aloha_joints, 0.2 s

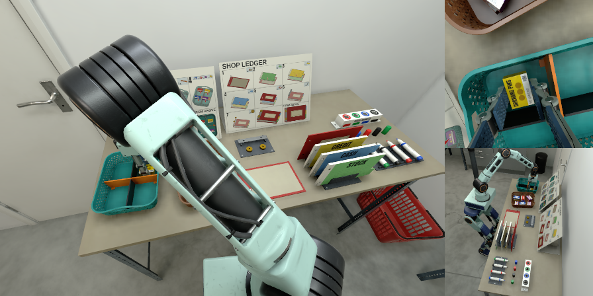R joints -56 43 -20 87 18 52 115, 441 379 28, 0 1 -100, -100 -8 0, 37. Torso joints 332. Base. Camera -2 128 616, 66 -6 -75, -9 -100 0
[-0.976, 0.758, -0.346, 1.523, 0.309, 0.911, 2.016, 0.27, 0.332, 0.000, 0.000, 0.000]

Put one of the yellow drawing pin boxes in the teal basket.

[-0.976, 0.758, -0.346, 1.524, 0.309, 0.910, 2.016, 0.35, 0.332, 0.000, 0.000, 0.000]
